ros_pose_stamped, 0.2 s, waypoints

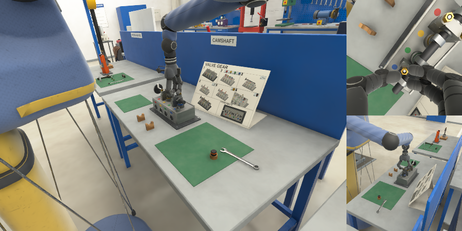R 607 5 151, 0 0 -100, 91 41 0, 11, tips 0 -17 159, 15 16 160, -15 15 160. Camera -11 -726 539, 56 68 -47, 74 -67 -10
pose: {position: {x: 0.6069, y: 0.0046, z: 0.1507}, orientation: {x: 0.544, y: 0.839, z: 0.000, w: 0.001}}
gripper: {position: 0.0107}
thumb: {thumb_x: 0.0000, thumb_y: -0.0174, thumb_z: 0.1589}
index: {index_x: 0.0152, index_y: 0.0162, index_z: 0.1604}
middle: {middle_x: -0.0152, middle_y: 0.0154, middle_z: 0.1601}

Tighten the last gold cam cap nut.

pose: {position: {x: 0.6096, y: 0.0066, z: 0.1505}, orientation: {x: 0.361, y: 0.933, z: 0.000, w: 0.002}}
thumb: {thumb_x: 0.0000, thumb_y: -0.0173, thumb_z: 0.1589}
index: {index_x: 0.0152, index_y: 0.0159, index_z: 0.1602}
middle: {middle_x: -0.0152, middle_y: 0.0155, middle_z: 0.1602}
